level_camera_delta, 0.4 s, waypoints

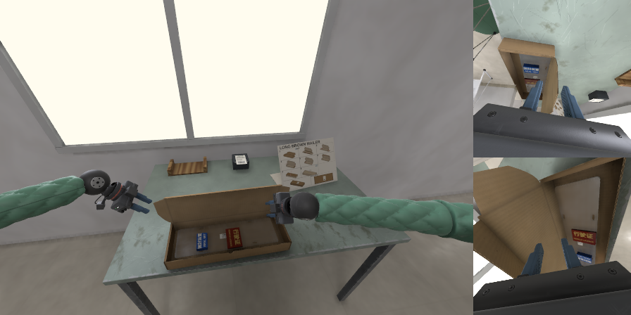R 139 582 486, -37 74 56, 5 61 -79, 36. L -376 568 491, 55 81 20, -15 -14 98, 38. Base. Camera 1650, 0 55 84, 100 0 0

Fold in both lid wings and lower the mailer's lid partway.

R628487550462486513500 L501500500 B500500500
